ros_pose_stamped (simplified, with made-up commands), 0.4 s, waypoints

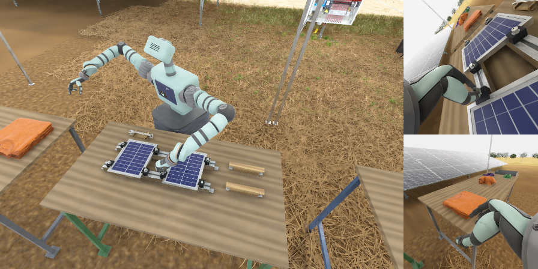R 517 -471 191, 49 50 -71, 71 -70 -1, 35, tips 13 7 105, 13 71 105, 5 36 62. L 485 388 85, 4 -3 -100, -69 72 -5, 2, tips 15 -29 104, 14 -50 105, 6 -38 52. Base. Camera 821 941 966, -54 -47 -70, -67 74 3
right_pose: {position: {x: 0.5170, y: -0.4710, z: 0.1908}, orientation: {x: -0.854, y: -0.358, z: -0.348, w: 0.149}}
right_gripper: {position: 0.0346}
right_thumb: {thumb_x: 0.0131, thumb_y: 0.0066, thumb_z: 0.1046}
right_index: {index_x: 0.0132, index_y: 0.0712, index_z: 0.1055}
right_middle: {middle_x: 0.0054, middle_y: 0.0364, middle_z: 0.0619}
left_pose: {position: {x: 0.4850, y: 0.3881, z: 0.0849}, orientation: {x: -0.372, y: 0.928, z: -0.023, w: 0.011}}
left_gripper: {position: 0.0020}
left_thumb: {thumb_x: 0.0150, thumb_y: -0.0292, thumb_z: 0.1039}
left_index: {index_x: 0.0138, index_y: -0.0499, index_z: 0.1054}
left_middle: {middle_x: 0.0056, middle_y: -0.0379, middle_z: 0.0524}
base: {forward: 0.0000, left: 0.0000, turn_left: 0.000}

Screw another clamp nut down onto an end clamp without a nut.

right_pose: {position: {x: 0.5171, y: -0.4710, z: 0.1907}, orientation: {x: -0.854, y: -0.358, z: -0.348, w: 0.148}}
right_gripper: {position: 0.0348}
right_index: {index_x: 0.0132, index_y: 0.0716, index_z: 0.1055}
right_middle: {middle_x: 0.0054, middle_y: 0.0367, middle_z: 0.0620}
left_pose: {position: {x: 0.4850, y: 0.3885, z: 0.0831}, orientation: {x: -0.373, y: 0.928, z: -0.022, w: 0.012}}
left_gripper: {position: 0.0000}
left_thumb: {thumb_x: 0.0143, thumb_y: -0.0383, thumb_z: 0.1009}
left_index: {index_x: 0.0151, index_y: -0.0400, index_z: 0.1021}
left_middle: {middle_x: 0.0056, middle_y: -0.0374, middle_z: 0.0527}
base: {forward: 0.0000, left: -0.0001, turn_left: 0.000}
